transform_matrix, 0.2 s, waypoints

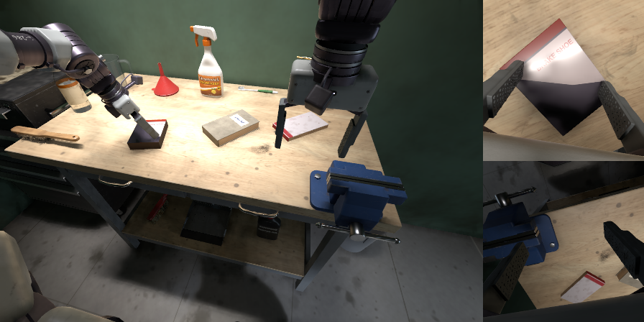R 443 -39 1112, 0 0 -100, 0 100 0, 104. L 618 459 950, 29 -21 -93, -59 -81 0, 103. Camera 132 18 1359, 69 16 -71, 23 -97 0
right matrix: -1.000 -0.002 -0.001 0.443 -0.002 1.000 0.000 -0.039 0.001 0.000 -1.000 1.112; gripper: 0.104
left matrix: 0.756 -0.589 0.286 0.618 -0.550 -0.808 -0.210 0.459 0.355 0.001 -0.935 0.950; gripper: 0.103

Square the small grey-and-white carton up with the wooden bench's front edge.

right matrix: -1.000 -0.001 -0.001 0.444 -0.001 1.000 0.000 -0.038 0.001 0.000 -1.000 1.111
left matrix: 0.658 -0.714 0.238 0.610 -0.670 -0.700 -0.248 0.477 0.343 0.004 -0.939 0.939; gripper: 0.104
